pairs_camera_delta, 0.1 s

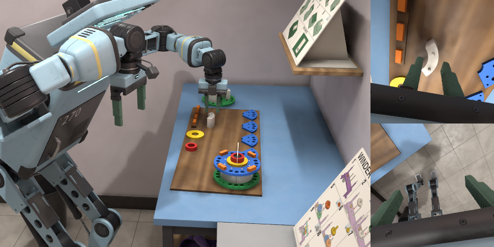R -149 -29 1320, 0 91 42, -41 38 -83, 110. L 108 -58 1952, -1 90 43, 99 6 -11, 33. Base. Camera 841, 0 -91 -42

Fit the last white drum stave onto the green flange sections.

R: position x=+0 y=+0 z=+0 | L: position x=+0 y=+7 z=+1 rotation rx=-0.1 ry=+0.0 rz=+0.0 | base forward=+0 left=+0 turn_left=+0.0
